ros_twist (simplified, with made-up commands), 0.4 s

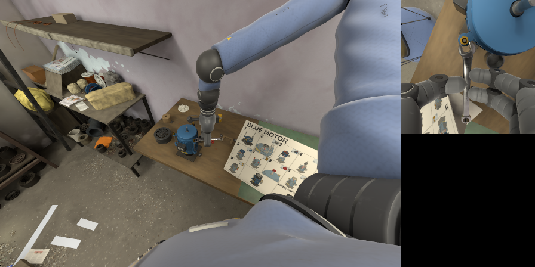R 519 -202 175, 0 0 -100, 95 -32 1, 3, tips 0 -15 158, 15 11 160, -15 11 161. Base. Head -20 49. Camera 129 -33 711, 62 -22 -76, -34 -94 0

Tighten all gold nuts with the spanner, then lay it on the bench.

twist: {linear: {x: -0.003, y: 0.003, z: -0.002}, angular: {x: 0.02, y: -0.01, z: 0.00}}
gripper: {position: 0.000}
thumb: {thumb_x: 0.000, thumb_y: 0.000, thumb_z: 0.000}
index: {index_x: 0.000, index_y: 0.000, index_z: 0.000}
middle: {middle_x: 0.000, middle_y: 0.000, middle_z: 0.000}
cmd_vel: {linear: {x: 0.000, y: 0.000}, angular: {z: 0.000}}
head: {pan: 0.00, tilt: 0.00}
